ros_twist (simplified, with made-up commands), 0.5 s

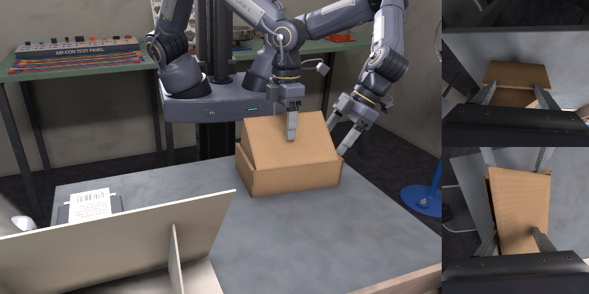R 498 39 127, 9 0 -100, 100 0 9, 71. L 516 165 84, 0 -51 -86, 100 -1 0, 79. Base. Camera 1225 -286 495, -86 19 -47, 22 97 -1

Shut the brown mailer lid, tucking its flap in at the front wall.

right_twist: {linear: {x: -0.013, y: -0.001, z: -0.042}, angular: {x: -0.01, y: -0.33, z: 0.00}}
right_gripper: {position: 0.070}
left_twist: {linear: {x: 0.000, y: 0.000, z: 0.000}, angular: {x: 0.00, y: 0.00, z: 0.00}}
left_gripper: {position: 0.080}
cmd_vel: {linear: {x: 0.000, y: 0.000}, angular: {z: 0.000}}
